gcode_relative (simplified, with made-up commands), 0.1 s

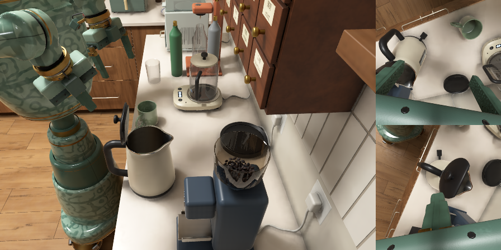R 493 -70 365, -2 32 -95, 9 94 32, 0. L 355 110 345, 21 10 -97, -22 97 6, 110. Camera 1005 -283 759, -50 54 -68, 74 67 -1

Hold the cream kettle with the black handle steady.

T1 G91 G1 X5.2 Y0.3 Z-7.2 A1.2 B0.2 C-0.1 S0.4
T2 G91 G1 X1.0 Y-18.5 Z-14.0 A0.5 B-1.5 C1.4 S110.0
